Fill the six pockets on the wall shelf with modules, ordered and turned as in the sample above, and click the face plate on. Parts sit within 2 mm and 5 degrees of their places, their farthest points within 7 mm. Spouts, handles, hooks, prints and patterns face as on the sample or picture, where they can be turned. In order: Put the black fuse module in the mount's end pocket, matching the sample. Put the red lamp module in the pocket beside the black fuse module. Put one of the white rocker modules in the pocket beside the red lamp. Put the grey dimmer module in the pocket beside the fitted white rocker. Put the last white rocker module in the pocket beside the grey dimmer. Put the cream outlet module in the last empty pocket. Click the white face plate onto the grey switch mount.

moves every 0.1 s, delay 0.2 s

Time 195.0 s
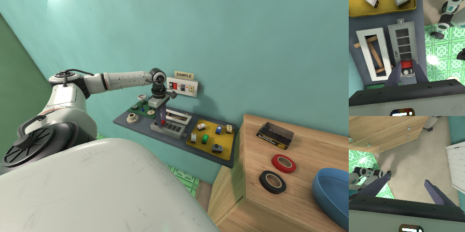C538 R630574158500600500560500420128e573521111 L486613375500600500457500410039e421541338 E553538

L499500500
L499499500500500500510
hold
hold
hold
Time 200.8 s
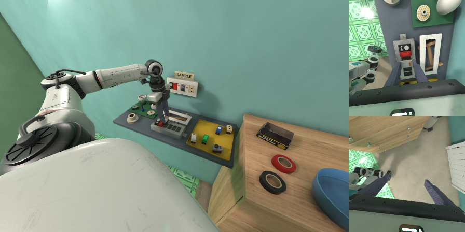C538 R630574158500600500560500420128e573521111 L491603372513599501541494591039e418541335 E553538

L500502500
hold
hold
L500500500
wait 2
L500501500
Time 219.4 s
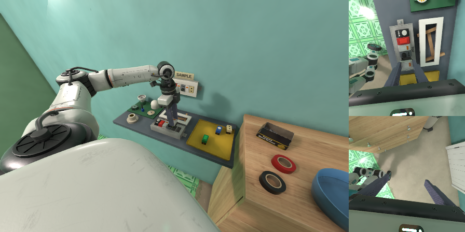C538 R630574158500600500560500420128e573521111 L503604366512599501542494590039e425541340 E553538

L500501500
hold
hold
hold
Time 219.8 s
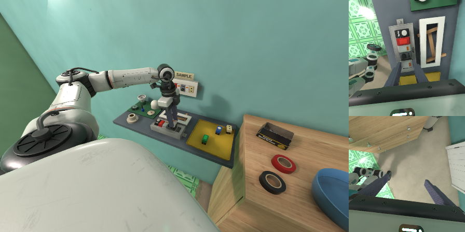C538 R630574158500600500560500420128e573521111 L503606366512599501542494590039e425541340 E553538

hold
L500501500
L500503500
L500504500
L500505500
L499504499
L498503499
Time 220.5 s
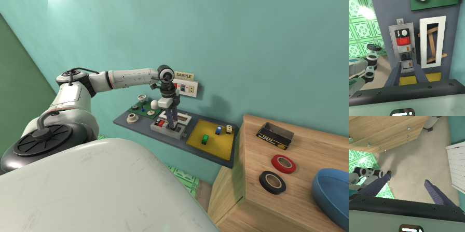C538 R630574158500600500560500420128e573521111 L503607366512599501542494590039e425541340 E553538

L498502499500500501500
L499502500500500505500
L501504500499500507500
L502505500499500507500
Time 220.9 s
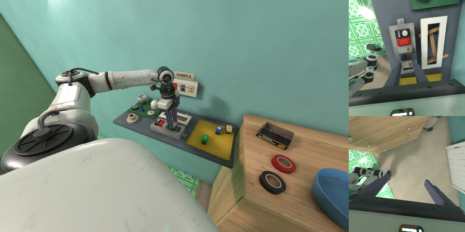C538 R630574158500600500560500420128e573521111 L503608366512599501542494590039e424541340 E553538

L502505500500500507500
L501505500500500505500
L500507500
L500507500
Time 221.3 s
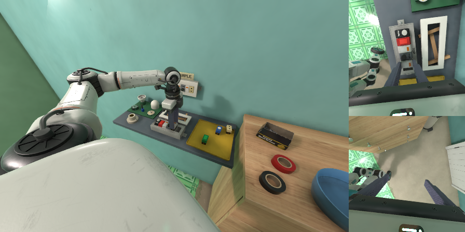C538 R630574158500600500560500420128e573521111 L504609366501600500543499591039e431541343 E553538

L500507500
L500508500
L500509500
L500508500
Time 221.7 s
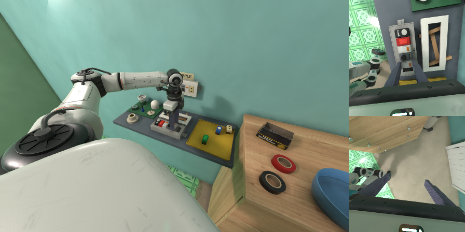C538 R630574158500600500560500420128e573521111 L504611366500600500543500590039e432542344 E553538

L500508500
L500508500
L500511500
L500513500
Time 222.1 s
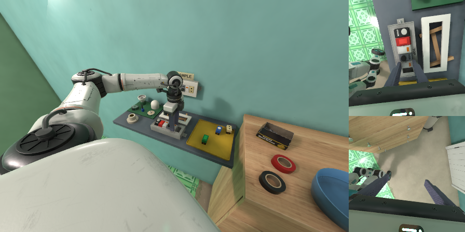C538 R630574158500600500560500420128e573521111 L504613367500600500543500590039e433542344 E553538

L500516500
L500501501
hold
hold
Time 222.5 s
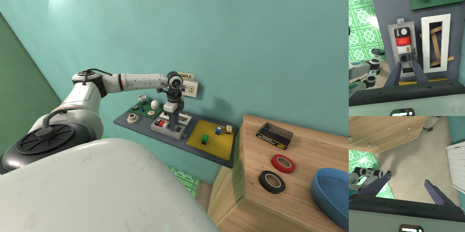C538 R630574158500600500560500420128e573521112 L504613367500600500543500590039e433542345 E553538

hold
hold
hold
L500500500
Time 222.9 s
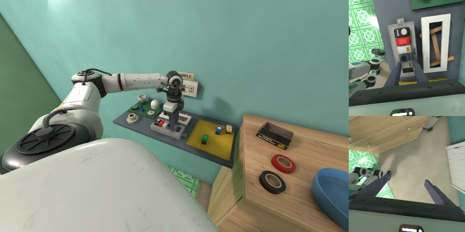C538 R630574158500600500560500420128e573521111 L504613367500600500543500590039e432542344 E553538

hold
hold
hold
L500500500500500500510
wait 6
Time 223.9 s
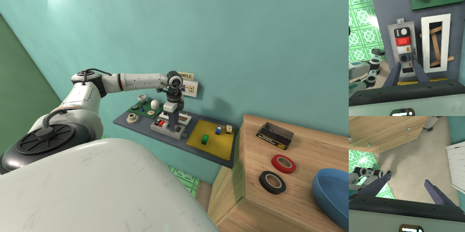C538 R630574158500600500560500420128e573521111 L504613366500600500543500590049e432542344 E553538

L500492500
L501482500
L512477499
L526477499500499500503
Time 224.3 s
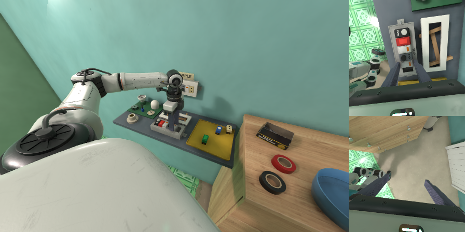C538 R630574158500600500560500420128e573521111 L504611366500600500543500590049e432542344 E553538

L542484500500498500500
L553493500500498500500
L558499500500498500500
L559500500500497500500
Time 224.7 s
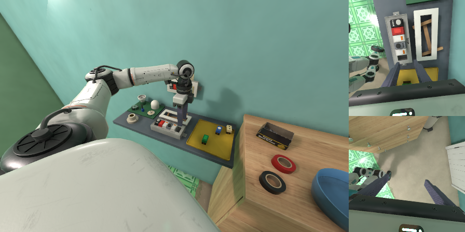C538 R630574158500600500560500420128e573521111 L517602366500600500541500591049e442541347 E553538

L559500500
Re500500500 L559500500501498499500e558496497
L559500500501497499500
L559500501501497499500
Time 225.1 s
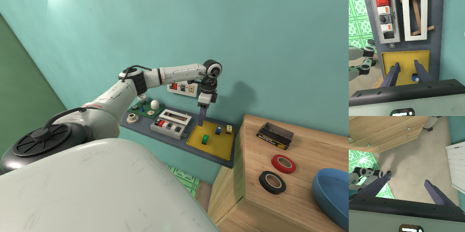C538 R630574158500600500560500420128e573521111 L543602366499600499538501593052e467542350 E553538

L558502501501498499500
L556503501501498499500
L545507501
L531512501501499499500
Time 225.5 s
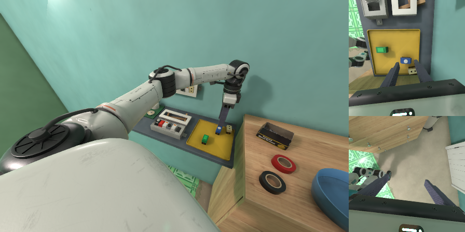C538 R630574158500600500560500420128e573521111 L569603366499600499534501594052e494540344 E553538

L516513502
L507510502
L502506502
L500503501501500500500
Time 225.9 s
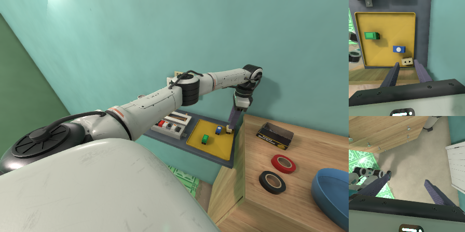C538 R630574158500600500560500420128e573521111 L580607366500600499533501595052e512541333 E553538

hold
hold
L500506501500499500500
L500511501
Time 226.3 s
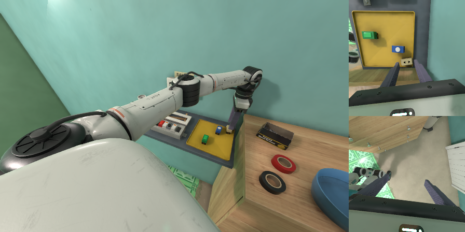C538 R630574158500600500560500420128e573521111 L580608366500600500533500595052e513542333 E553538

L500512501
L500510501
L500508500
L500506500500500500460
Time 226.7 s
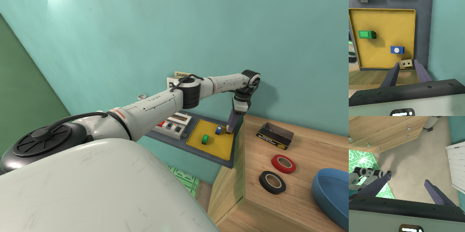C538 R630574158500600500560500420128e573521111 L580612366500600500532500595052e513544332 E553538

L500503500500500500460
L500501500500500500460
hold
hold
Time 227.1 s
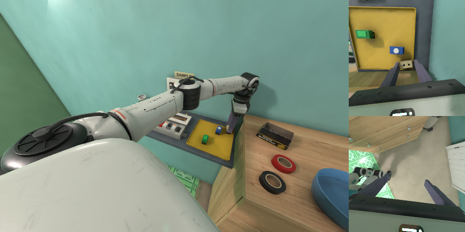C538 R630574158500600500560500420128e573521111 L580615366500600500532500595052e514545332 E553538

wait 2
L500500500500500500460
L500498500500500500490
L500488500500500500490
L499477500500500500490
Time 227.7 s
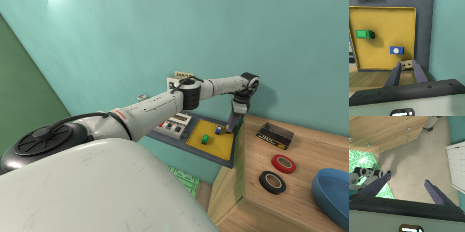C538 R630574158500600500560500420128e573521111 L580615366500600500532500595039e514545332 E553538

L495467499500500499500
L489463499
L475473499500501499500
L463487499499502499500
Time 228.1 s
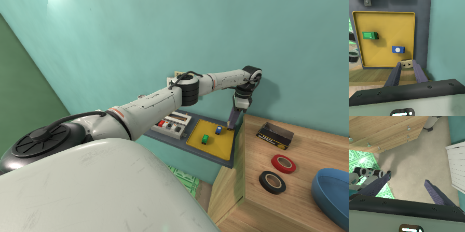C538 R630574158500600500560500420128e573521111 L580606366500600500532500595039e511541334 E553538

L455494499499502498500
L447498498499502498500
L441500497499503498500
L439500497499503497500
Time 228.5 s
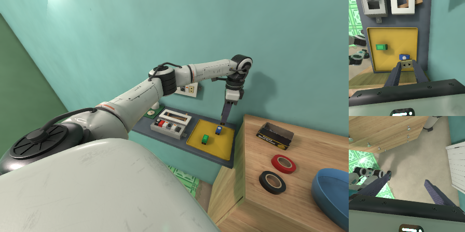C538 R630574158500600500560500420128e573521111 L565598366503600501534498594039e491539345 E553538

L438501497499503497500
L438501497499503498500
L439502497500503498500
L441504498500503498500
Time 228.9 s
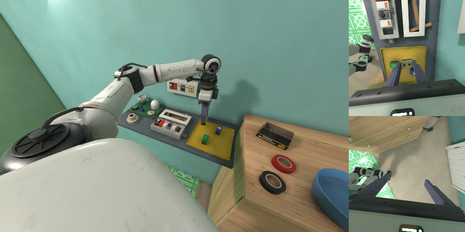C538 R630574158500600500560500420128e573521111 L539597365508600501538496592039e461541350 E553538

L448507498499502498500
L464515499499501499500
L480519499500501500500
L492515500
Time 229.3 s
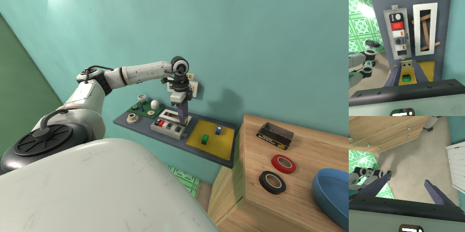C538 R630574158500600500560500420128e573521111 L514599364512599501541494591039e434541344 E553538

L499509500
hold
L500502500
hold
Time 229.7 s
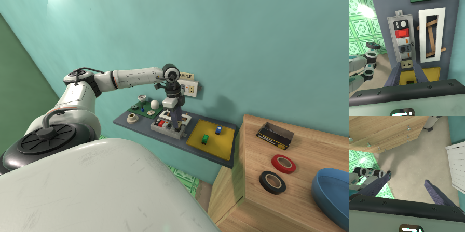C538 R630574158500600500560500420128e573521111 L509605363512599501542494591039e429541342 E553538

hold
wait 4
L501502501
L501504501
L500505500
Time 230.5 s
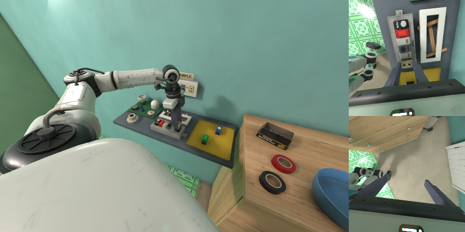C538 R630574158500600500560500420128e573521111 L509606363512599501542494591039e428541342 E553538

L499505500
L497503499
L497502499500500501500
L500502499499500504500
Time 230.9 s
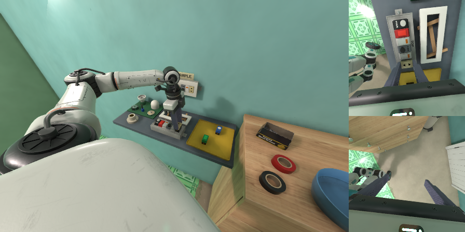C538 R630574158500600500560500420128e573521111 L509608364512599501542494591039e429542342 E553538

L502503500499500507500
L502505500499501508500
L502505500500500507500
L501505500500500505500
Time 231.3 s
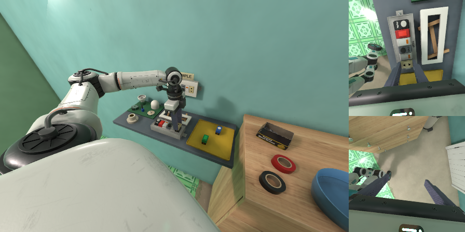C538 R630574158500600500560500420128e573521111 L509608364507600500542497591039e432542343 E553538

L501507500
L500507500
L500507500
L500509500
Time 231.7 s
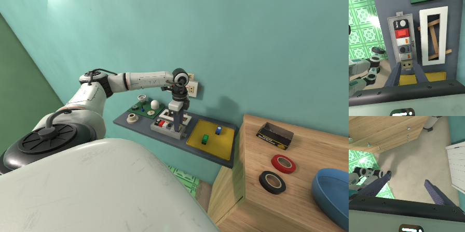C538 R630574158500600500560500420128e573521111 L510610364499600500543500590039e437543346 E553538

L500509500
L500509500
L500509500
L500508500
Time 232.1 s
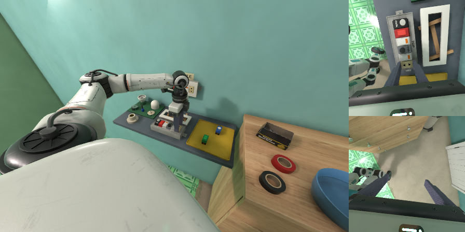C538 R630574158500600500560500420128e573521111 L510612364500600500543500590039e437544346 E553538

L500510500
L500512500
L500515500
L500517500
